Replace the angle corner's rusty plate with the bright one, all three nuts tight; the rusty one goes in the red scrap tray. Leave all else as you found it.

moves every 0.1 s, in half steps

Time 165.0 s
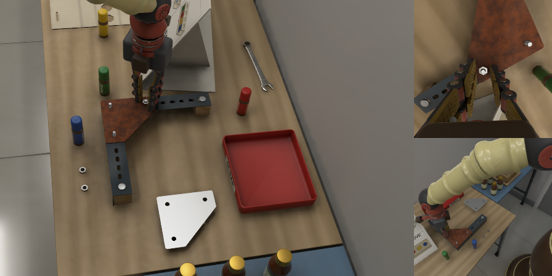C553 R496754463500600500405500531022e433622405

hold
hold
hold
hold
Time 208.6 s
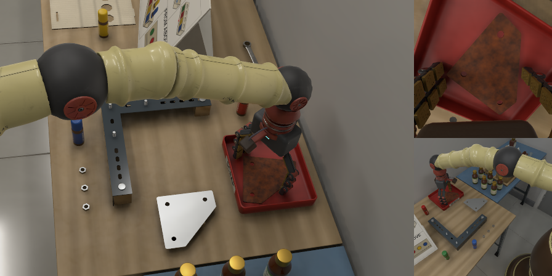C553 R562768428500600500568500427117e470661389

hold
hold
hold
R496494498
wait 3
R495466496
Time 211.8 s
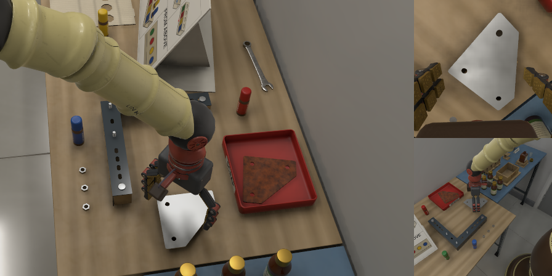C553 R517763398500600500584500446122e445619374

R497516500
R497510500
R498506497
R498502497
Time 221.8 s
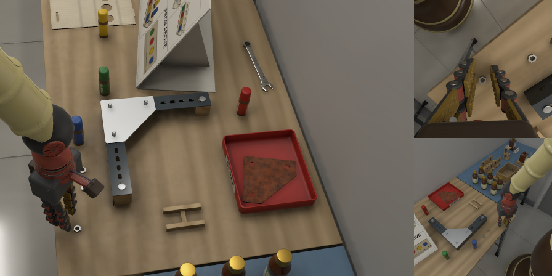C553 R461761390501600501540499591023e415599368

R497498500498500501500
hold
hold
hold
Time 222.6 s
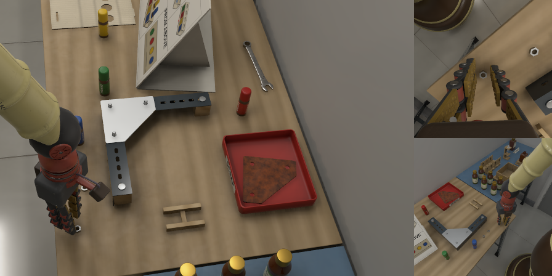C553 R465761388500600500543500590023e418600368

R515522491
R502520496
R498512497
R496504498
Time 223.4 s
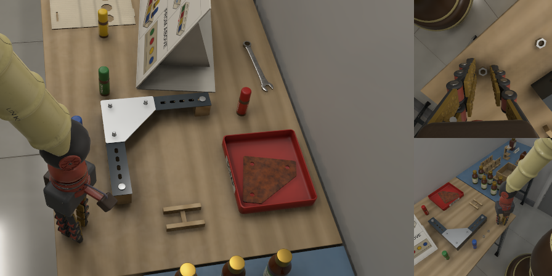C553 R467766387500600500544500590023e422603369

hold
hold
R497500500
R497498500
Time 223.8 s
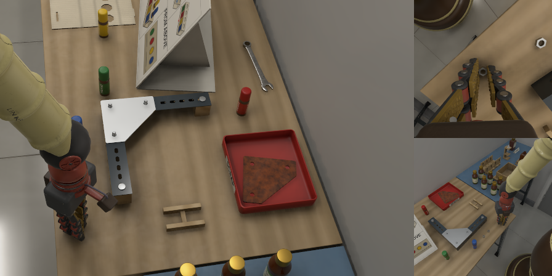C553 R467766387500600500544500590013e422603369

hold
hold
hold
hold
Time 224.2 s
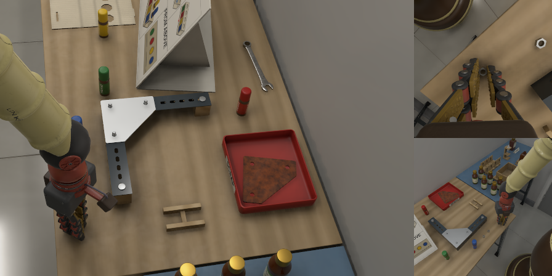C553 R467766387500600500544500590012e422603369

R496488498
R496476498
R499454498500492500500
R500438503500484500500
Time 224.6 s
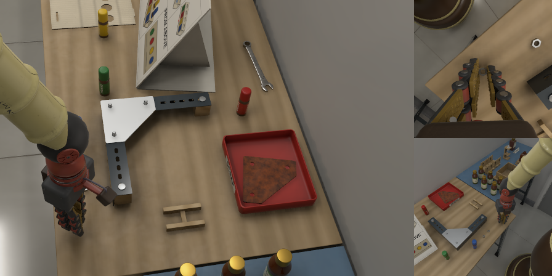C553 R467759387500600500541500591012e419600368

R508430524500478500500
R517436548500472500500
R530460575500466500500
R536486593500464500500
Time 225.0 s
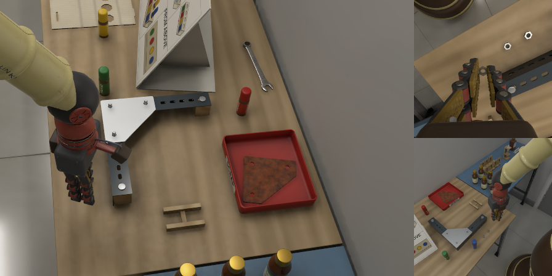C553 R472749400500600499520501598012e413596369

R537498600501464502500
R537498600503464500500
R536496599503466498500
R536496599503468498500
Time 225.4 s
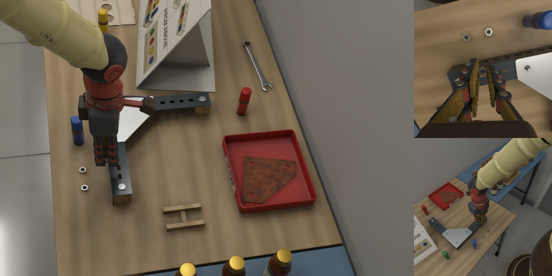C553 R479749419500600499496501600012e420602381

R536494599502468499500
R538496599503470500500
R538498599503470500500
R536498599502470499500
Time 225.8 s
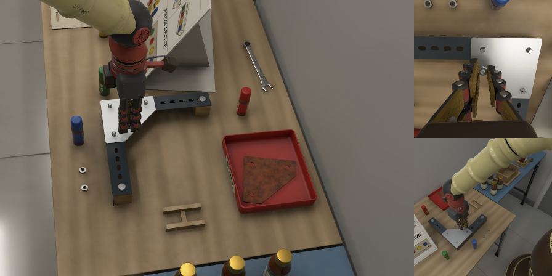C553 R489749444499600499470501595012e426609393

R536496599503472498500
R534496593503474498500
R525504569502476499500
R515510542502480499500
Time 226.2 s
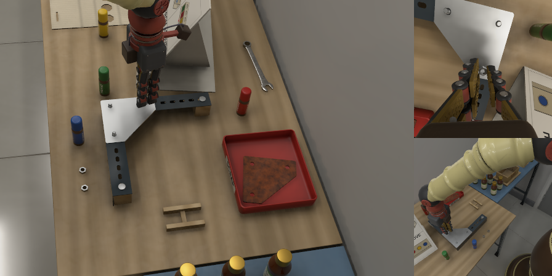C553 R495751462500600499452501588012e431618403

R505506516503488498500
R500498503
hold
hold
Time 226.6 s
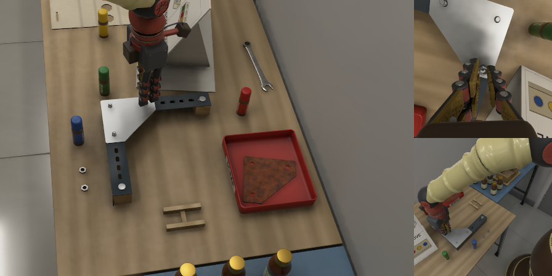C553 R496751463501600500449500586012e432620405

R500498500
R500500500500500503500
R499502498
R498502497
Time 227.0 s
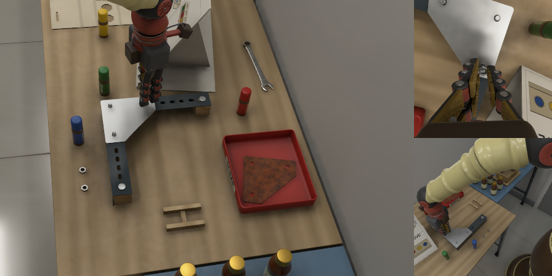C553 R496752464499600500449500586012e433621405

R498502497
R496504498
R496504498
R497504500
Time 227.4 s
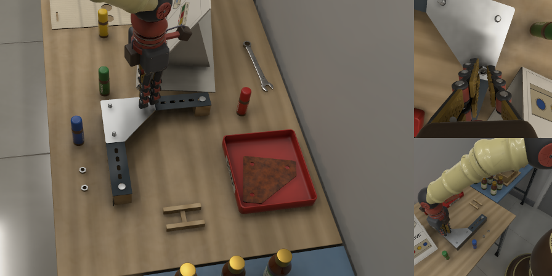C553 R496754463499600500449500586012e433622405

R499502498
hold
hold
R499498498502544499500
R497498500502588499500
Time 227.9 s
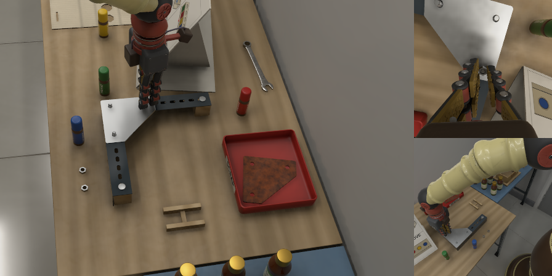C553 R496754463499600500453500588012e433622405

R498498501500602500500
R498498501500602500500
R498498501500604500500
R498498501500604500500
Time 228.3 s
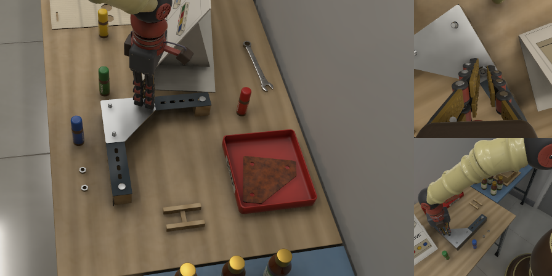C553 R496754463499600500537501593012e433622406

R498498501502604499500
R498498501502604499500
R498498501502602499500
R498498501502602499500
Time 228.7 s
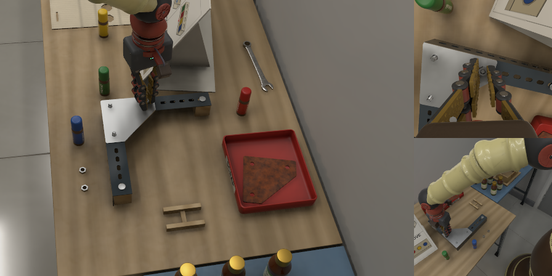C553 R496754463500600500591500540012e433622405

R498498501501604502500
R498498501501604502500
R500498503502604499500
R500498503502604499500
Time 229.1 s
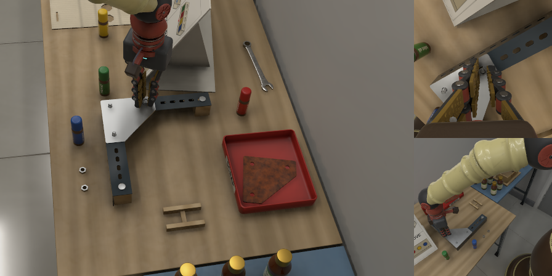C553 R496754463499600500593500464012e433622406

R500496503502604499500
R500496503502602499500
R501496502502602499500
R501496502502604499500
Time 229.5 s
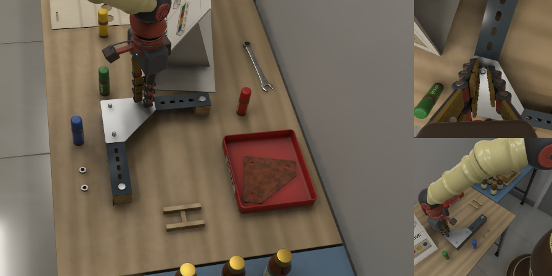C553 R496754463500600500541500409012e433622406

R501496502502604499500
R500496500502604499500
R500496500502604499500
R500496500502604499500
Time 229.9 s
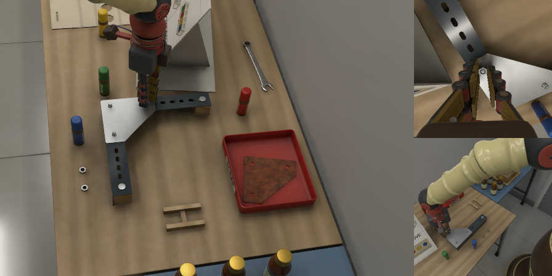C553 R496754463500600500474499403012e433622406

R500496500502602499500
R500496500500602500500
R500496500500604500500
R500496500502604499500
